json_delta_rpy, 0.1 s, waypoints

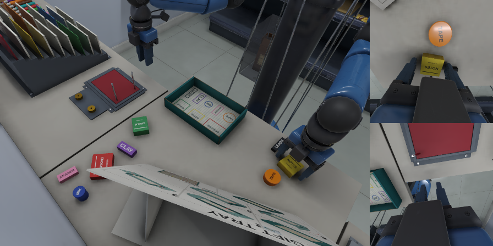R 372 -371 888, 1 0 -100, -6 -100 0, 26. L 387 214 822, 0 0 -100, -32 -95 0, 74. Base. Camera 818 134 1384, -50 -35 -79, -62 79 4

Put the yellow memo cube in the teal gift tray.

{"right": {"position": {"x": 0.2, "y": 0.3, "z": -0.5}, "rotation": {"roll": -0.1, "pitch": 0.5, "yaw": -0.5}}, "left": {"position": {"x": -0.3, "y": 0.1, "z": 0.8}, "rotation": {"roll": 0.0, "pitch": -0.2, "yaw": 0.0}, "grip": 0.50}, "base": {"forward": -0.2, "left": 0.4, "turn_left": 0.0}}
